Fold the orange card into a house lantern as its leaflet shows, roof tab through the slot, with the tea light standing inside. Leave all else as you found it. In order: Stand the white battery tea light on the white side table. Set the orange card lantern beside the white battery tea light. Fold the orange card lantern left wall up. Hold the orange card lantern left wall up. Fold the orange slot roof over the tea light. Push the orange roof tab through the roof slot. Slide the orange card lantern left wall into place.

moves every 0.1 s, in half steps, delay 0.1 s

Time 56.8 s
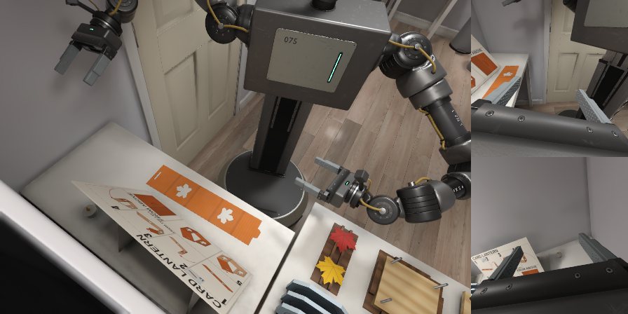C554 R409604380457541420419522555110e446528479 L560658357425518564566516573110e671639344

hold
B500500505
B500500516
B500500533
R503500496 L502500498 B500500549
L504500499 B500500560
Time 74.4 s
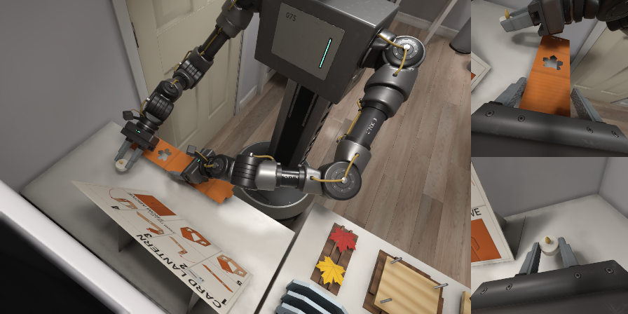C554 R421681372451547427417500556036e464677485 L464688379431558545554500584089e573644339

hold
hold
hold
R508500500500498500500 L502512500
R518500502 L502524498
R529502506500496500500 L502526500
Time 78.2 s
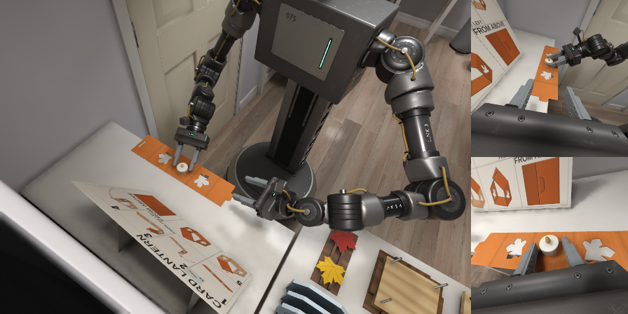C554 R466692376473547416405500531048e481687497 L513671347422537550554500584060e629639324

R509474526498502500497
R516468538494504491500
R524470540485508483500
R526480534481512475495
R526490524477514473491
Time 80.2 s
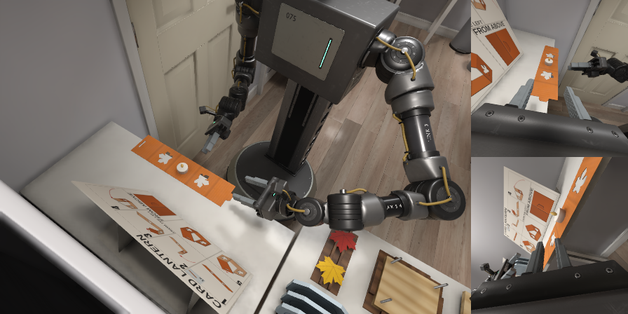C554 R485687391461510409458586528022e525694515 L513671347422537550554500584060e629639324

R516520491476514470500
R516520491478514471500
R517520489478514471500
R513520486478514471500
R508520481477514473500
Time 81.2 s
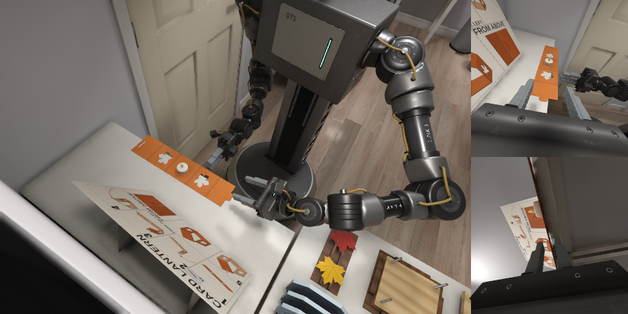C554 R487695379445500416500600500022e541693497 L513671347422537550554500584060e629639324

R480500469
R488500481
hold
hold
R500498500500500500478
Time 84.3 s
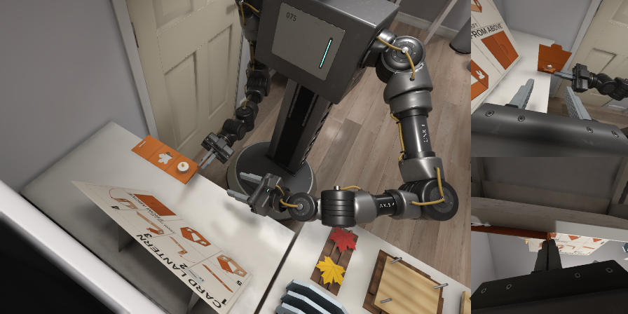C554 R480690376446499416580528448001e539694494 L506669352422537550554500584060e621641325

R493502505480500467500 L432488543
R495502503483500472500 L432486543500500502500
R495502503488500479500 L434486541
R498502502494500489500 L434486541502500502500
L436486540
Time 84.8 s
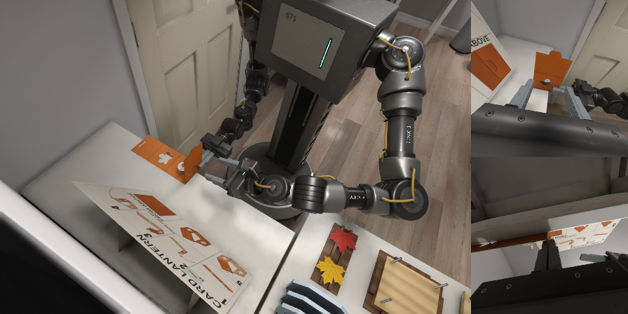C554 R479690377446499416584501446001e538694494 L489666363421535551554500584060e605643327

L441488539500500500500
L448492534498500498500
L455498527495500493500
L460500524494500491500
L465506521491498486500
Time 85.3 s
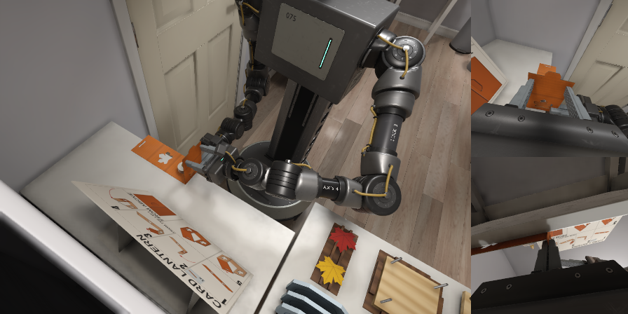C554 R479690377446499416584500446001e539694494 L476664371422538550555500584060e590642330

L467514522488500481500
L469522520485500476500
L472528519483500472500
L476536517481500472500
L481540512481500472500
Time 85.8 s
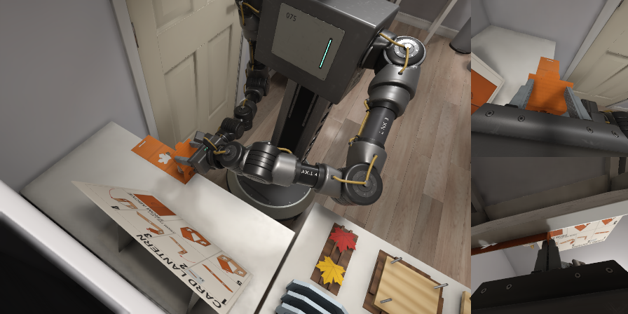C554 R479690377446499416584500446001e539694494 L468669376431557545554500584060e574632333

L488540508483500474500
L493532503488500481500
L498510500495500493500
L502486498505500507500
L507468495512500519500
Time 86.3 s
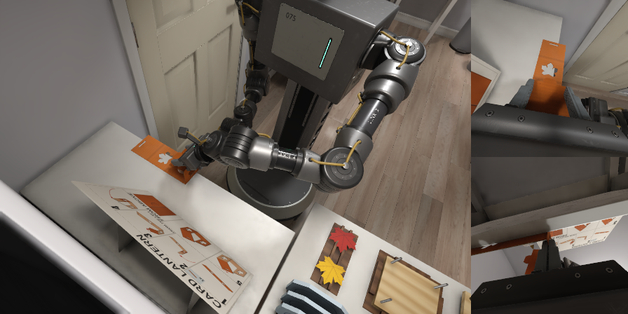C554 R479690377446499416584500446001e539694494 L465675378441571538554500584060e567628335

L514462491517500524507
L522458484517500526500
L531464480517500526524
L538492475515500526500
L542520474513500523526
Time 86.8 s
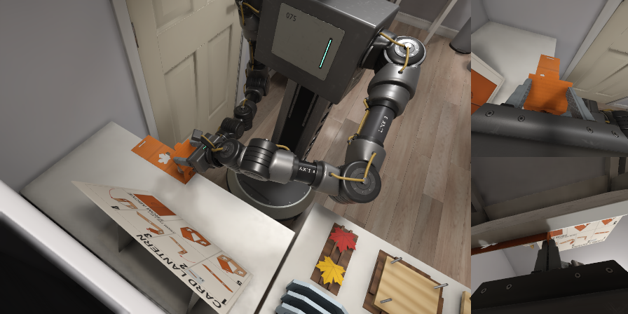C554 R479690377446499416584500446001e539694494 L471666374428551547554500584082e583637330

L542546474514500521500
L533554478514500519505
L509554494509500514500
L486544509
L472532519502500502500
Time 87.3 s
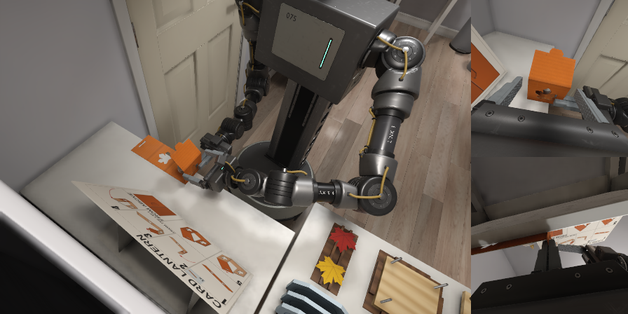C554 R479690377446499416584501446001e539694494 L478677370421535551554500584103e594650333

L474524517
L486514509
hold
L498500500
L498500500500500500484
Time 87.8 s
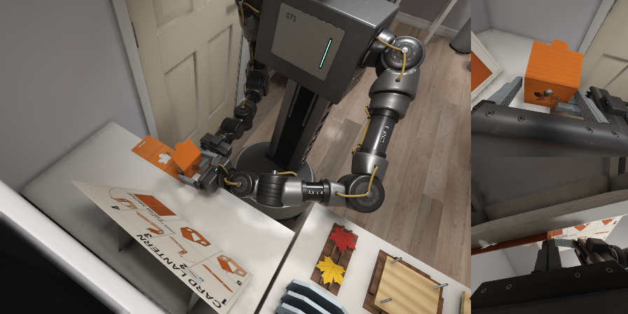C554 R479690377446499416584500446001e539694494 L473681373421534551554500584103e591652335

hold
hold
hold
hold
hold
hold
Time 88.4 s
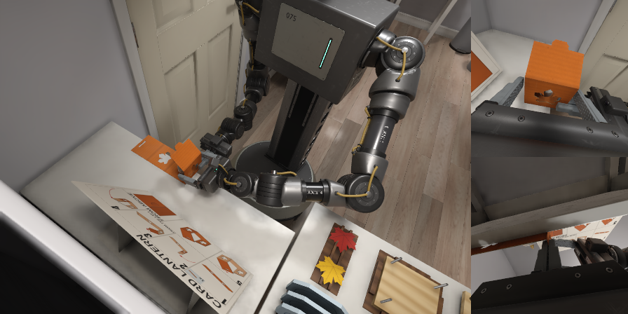C554 R479690377446499416584500446001e539694494 L473681373421534551555500584089e591652335

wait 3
R500502500500500498519
hold
hold
R500500500
R504500509
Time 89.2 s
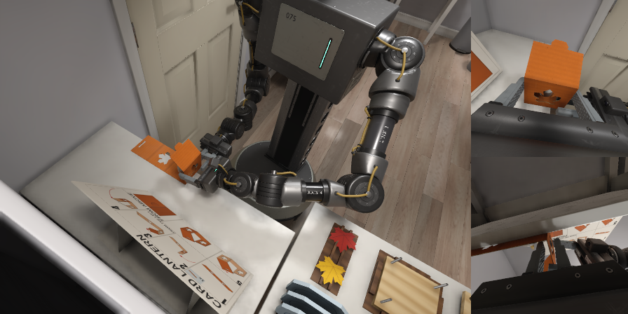C554 R479690377446500416584500446020e539694494 L473681373421534551554500584089e591652335

R513500523
R520500539498500498500
R521500554493500492500
R507502555489500483500
R487504544485500474500
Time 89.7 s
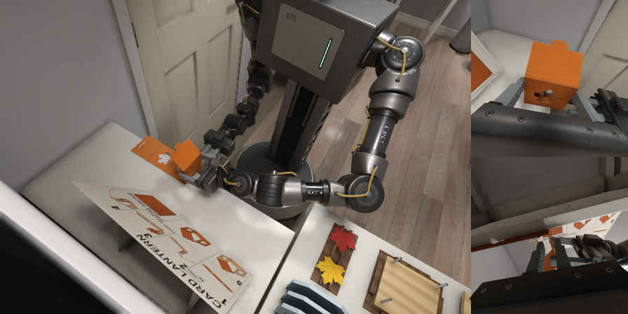C554 R482690383446500416584497446020e542693501 L473681373421534551554500584089e591652335

R469504528480500469500
R462504523478500467500 L500500500
R461504522478500467500
R462504525478500467500
R462504525478500467500
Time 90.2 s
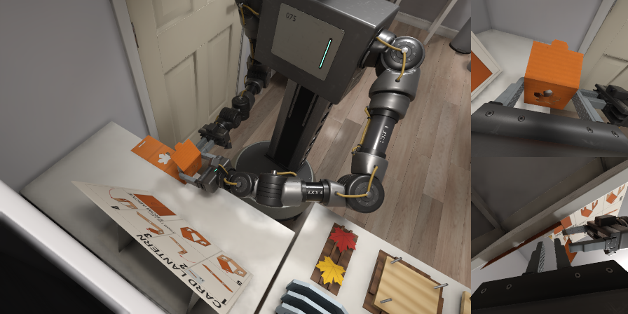C554 R475691392446500416578464449020e539693509 L473681373421534551554500584089e591652335

R462504525478500467500
R462504523478500467500
R462504523480500467500
R462504525480500467500
R462502525478500467500
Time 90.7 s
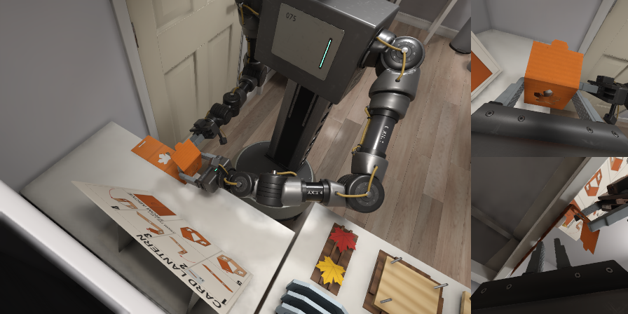C554 R466693399446500416563434459020e533693513 L473681373421534551554500584089e591652335

R464504523478500467500
R464504523478500467500
R462504525480500467500
R462504523480500467500
R462504523478500467500
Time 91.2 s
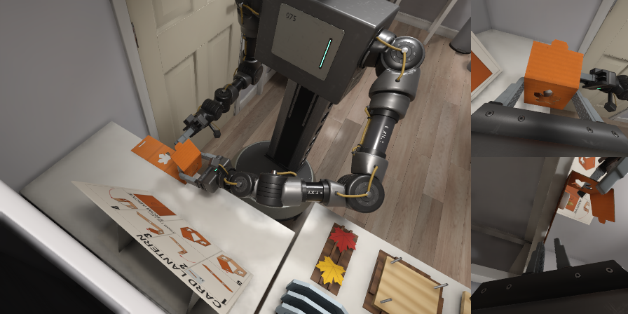C554 R457693404446500416543414472020e529693516 L473681373421534551554500584089e591652335

R462504525478500467500
R462504525478500467500
R462504523478500467500
R461504518480502469500
R459504510482500470500
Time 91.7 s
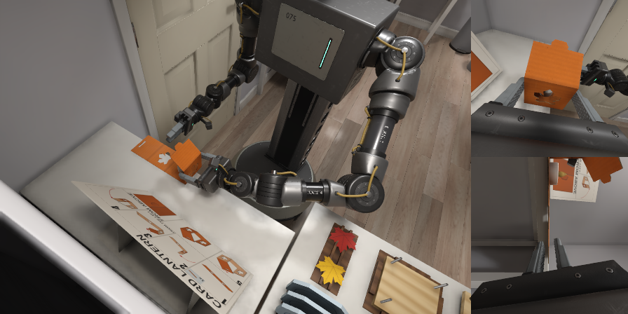C554 R448695410446500416517402489020e524693519 L473681373421534551554500584089e591652335

R460502494485500476500
R464500476
R473500466497500495500
R477500464
R485500474
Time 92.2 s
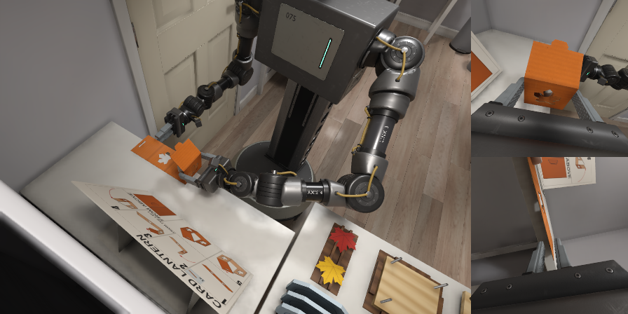C554 R438695407446500416500400500020e516694512 L473681373421534551554500584089e591652335

R492500488
hold
hold
R500500500500500500480
hold
hold
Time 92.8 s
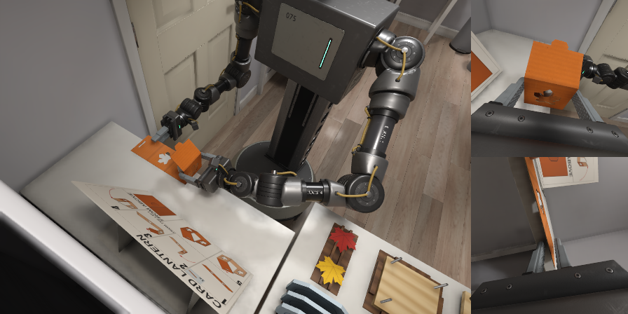C554 R436695404446500416500400500020e515695511 L473681373421534551554500584089e591652335

hold
hold
hold
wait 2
R500492500505500507500
R502484500511500515500
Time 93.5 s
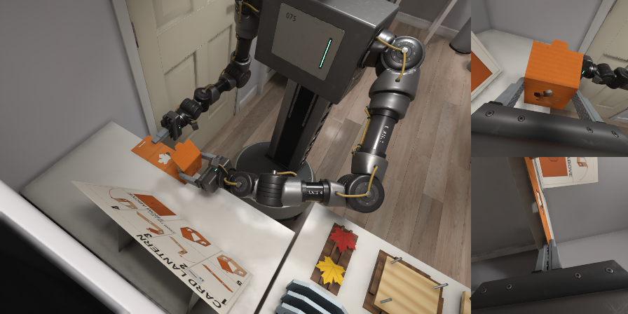C554 R436695404446499416501400500000e515695511 L473681373421534551554500584089e591652335

R502472498515500524500
R505466497519500528500
R507462495520500531500
R509462494522500533500
R512464492522500533500
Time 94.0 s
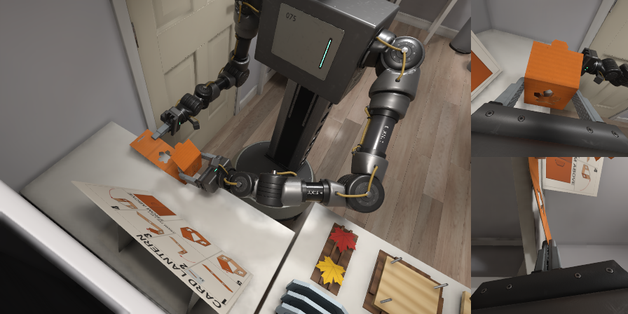C554 R438687403446500416526405484000e513694512 L473681373421534551554500584089e591652335

R512464492522500533500
R516466491522500533500
R517466489522500533500
R519468488522500533500
R521470486522500533500
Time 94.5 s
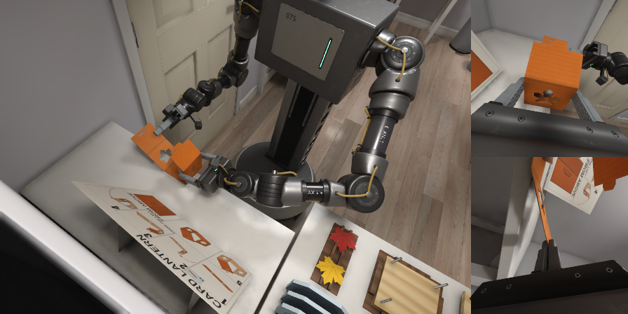C554 R441678401445500416551421466001e512694511 L473681373421534551554500584089e591652335

R523472487520500533500
R524474485520500533500
R524474483522500533500
R526478483522500533500
R528480481522500533500
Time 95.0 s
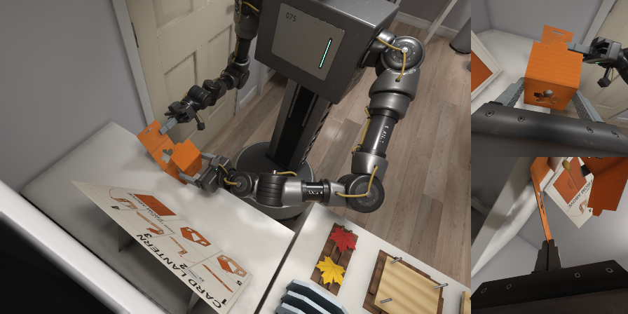C554 R447672398445500416569444455000e514695509 L473681373421534551554500584089e591652335

R526484483520500533500
R526486483522500533500
R521490486522500533500
R519494486522500533500
R519496488522500533500
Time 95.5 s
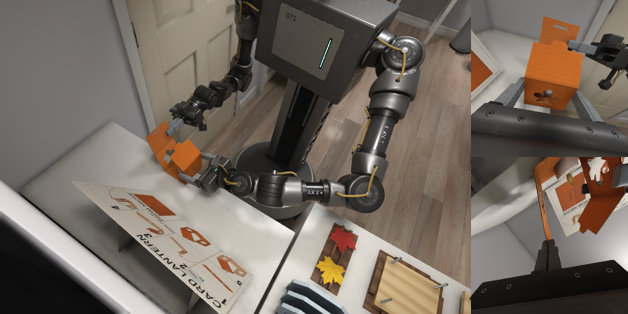C554 R453668393446500416582479447000e518695504 L473681373421534551554500584089e591652335

R519496488520500531500
R517498487522500533500
R517500489522500533500
R515500489522500533500
R515502489522500533500
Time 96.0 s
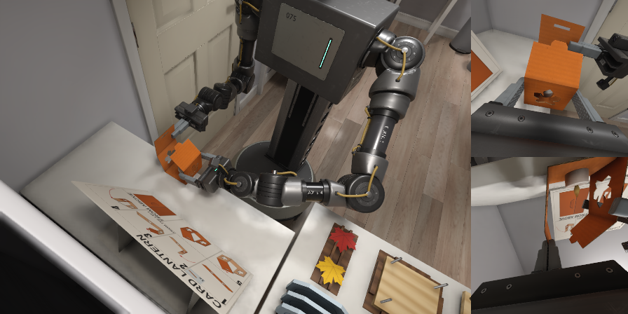C554 R458667391446499416584509446000e520696501 L473681373421534551554500584089e591652335

R514504491522500533500
R514504491522500533500
R512504490522500531500
R510506492522500531500
R509506494520500531500
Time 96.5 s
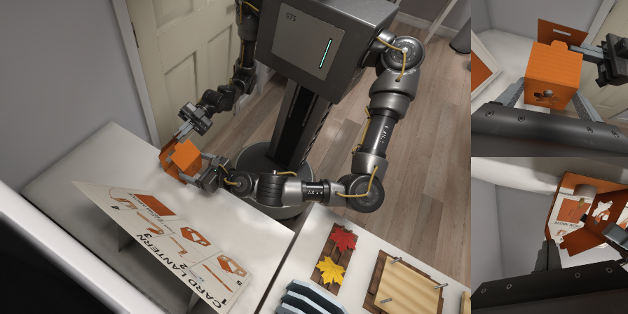C554 R461668388446500416576542451000e523696500 L473681373421534551554500584089e591652335

R507506495517500526500
R505506497512500519500
R502504498506500509500
R500502498
hold
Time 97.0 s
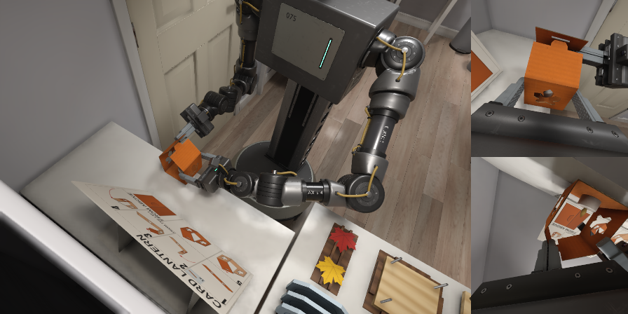C554 R463669388446500416567560456000e523696499 L473681373421534551554500584089e591652335

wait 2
R498502500504500503500
R498504500506500509500
R500504498509500514500
R505504497509500514500
R507502495
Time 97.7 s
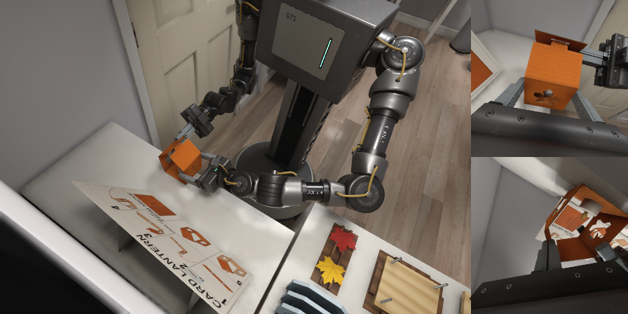C554 R463669387446500416562567460000e523696500 L473681373421534551554500584089e591652335

R509500494500500500500
R510498492497500495500
R509498494497500493500
R508500493500500498500
R505502495505500507500
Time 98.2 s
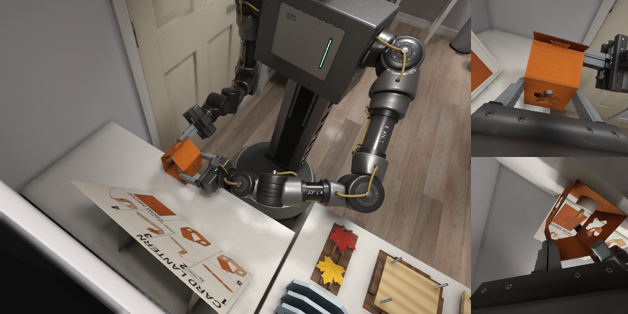C554 R465669386446500416562567460000e525696498 L473681373421534551554500584089e591652335

R503504496506500509500
R500502498505500507500
hold
hold
R500502500500500500518
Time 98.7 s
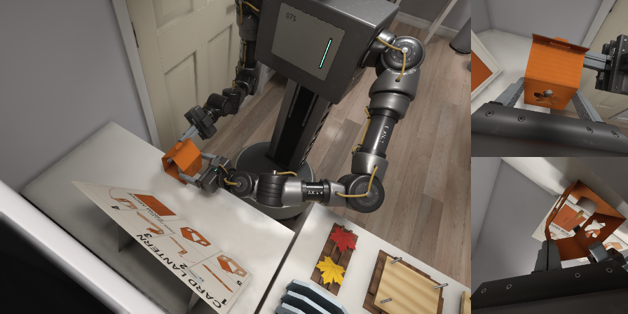C554 R466669386446500416559571462001e526696498 L473681373421534551554500584089e591652335

hold
hold
hold
hold
R506498509
R513500523
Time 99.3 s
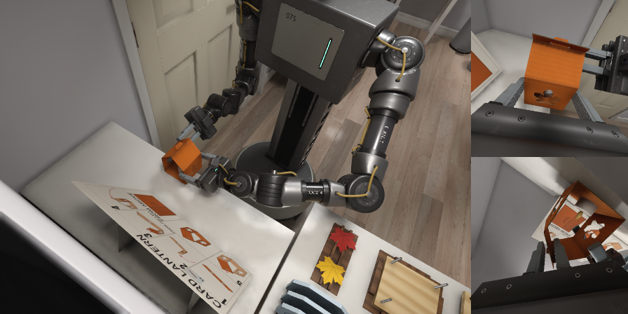C554 R466669386446500416559571462018e526696498 L473681373421534551554500584089e591652335

R526502542
R537504559 L500498500
R541510566 L498488498
R540520562 L495476493
R532524550e525484565 L483478474
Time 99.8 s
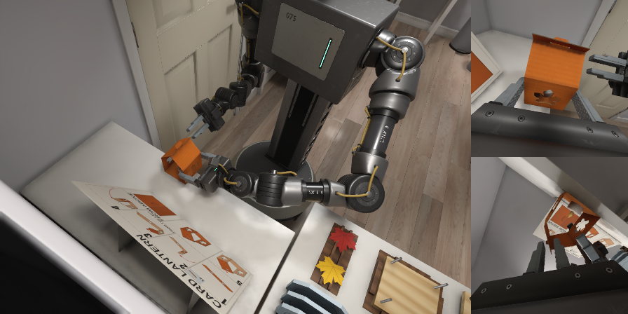C554 R475672399446500416559571462018e535693513 L473679372421534551554500584089e590650335

R523520536e516486548 L471490453
R512512521e509492526 L464500445
Re504496509 L469508453
L480514469
L493520486
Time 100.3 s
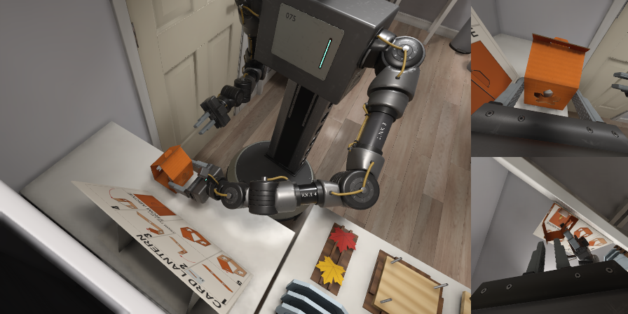C554 R478674405446500416559571462018e537691520 L466679362421534551555500584089e583645335

L498518498
hold
L500500500
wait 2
L500500500500500500515
hold
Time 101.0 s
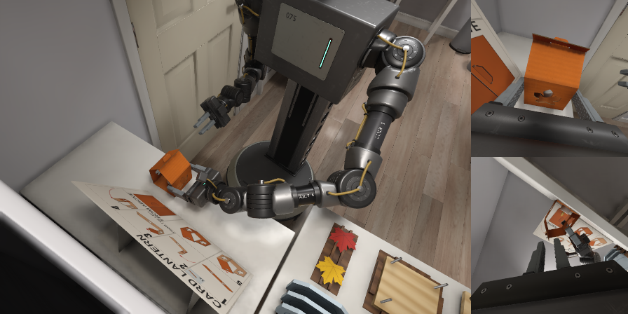C554 R478674404446500416559571462018e537691520 L466681361421534551554500584089e583646335

hold
hold
L505498497
L514494491
L526486483
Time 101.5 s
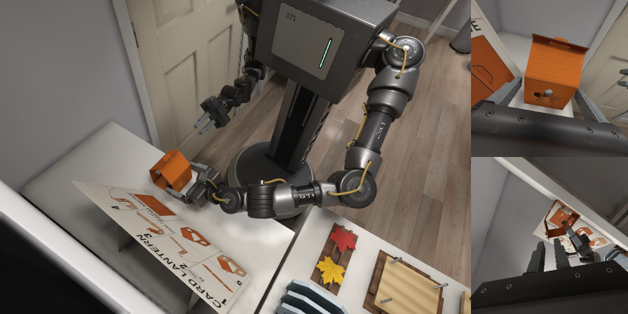C554 R478674404446500416559571462018e537691520 L466681361421534551555500584104e583646335

L540476474
L547464471
L549456470
L545448473
L540448476
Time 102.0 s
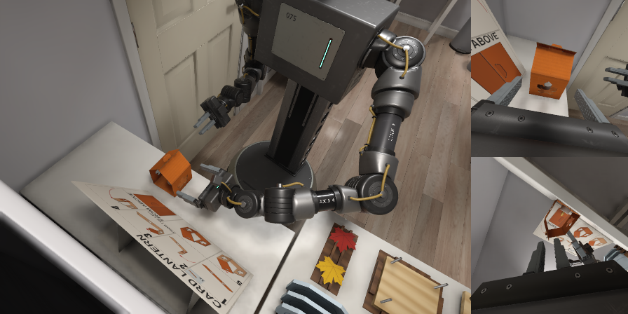C554 R478674404446500416559571462018e537691520 L476673354421534551554500584104e593643330

L535454479
L526462483
L517474487
L509488496
hold
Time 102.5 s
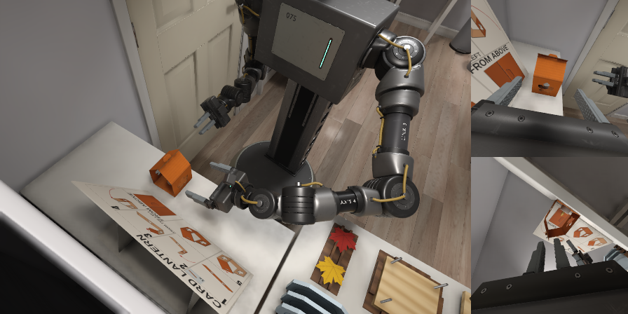C554 R478674404446500416559571462018e537691520 L483664350421534551554500584104e601638325

hold
hold
hold
hold
hold
